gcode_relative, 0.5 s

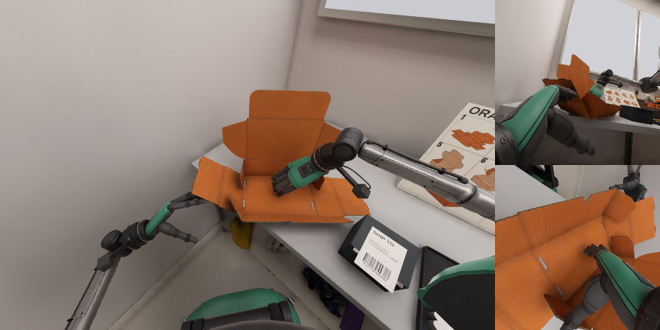R 434 -250 836, 39 -35 -85, -8 91 -41, 96, tips 15 -36 106, 21 129 107, 4 130 108, -13 131 104, -30 124 84. L 358 85 828, -19 -95 -24, -65 30 -70, 96, tips 15 12 123, 21 -106 124, 4 -107 125, -12 -107 122, -28 -104 102. Base. Head -9 40. Camera 142 -12 1279, 66 -12 -74, -15 -99 2

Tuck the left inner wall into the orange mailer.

T1 M100 (thumb) 0.4 -1.1 -0.5
T2 G91 G1 X8.8 Y-3.2 Z2.3 A-4.1 B2.5 C1.0 S96.0
